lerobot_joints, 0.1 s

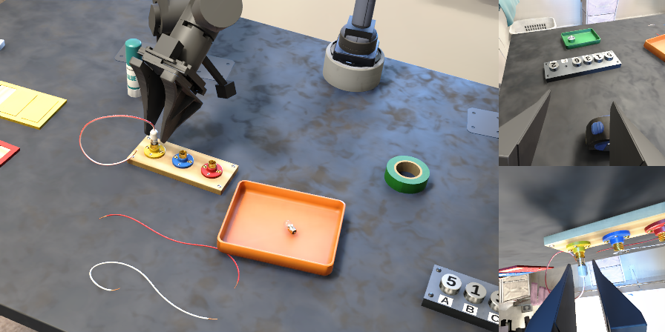R joints 33 -29 155 17 129 39, 304 -241 43, 74 -26 -62, 34 94 1, 26. L joints -54 -28 164 20 27 105, 297 334 105, 83 -37 -42, -48 -86 -19, 75. Camera 1079 53 705, -74 -15 -66, -25 97 6
{"right_j1.pos": 33.2, "right_j2.pos": -28.9, "right_j3.pos": 154.7, "right_j4.pos": 16.5, "right_j5.pos": 128.6, "right_j6.pos": 39.3, "right_grip.pos": 35, "left_j1.pos": -53.8, "left_j2.pos": -28.2, "left_j3.pos": 163.6, "left_j4.pos": 20.3, "left_j5.pos": 27.4, "left_j6.pos": 104.8, "left_grip.pos": 100}

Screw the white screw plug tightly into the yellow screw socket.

{"right_j1.pos": 28.2, "right_j2.pos": -27.4, "right_j3.pos": 150.0, "right_j4.pos": 21.8, "right_j5.pos": 119.9, "right_j6.pos": 34.7, "right_grip.pos": 35, "left_j1.pos": -53.8, "left_j2.pos": -28.2, "left_j3.pos": 163.6, "left_j4.pos": 20.3, "left_j5.pos": 27.4, "left_j6.pos": 104.8, "left_grip.pos": 100}
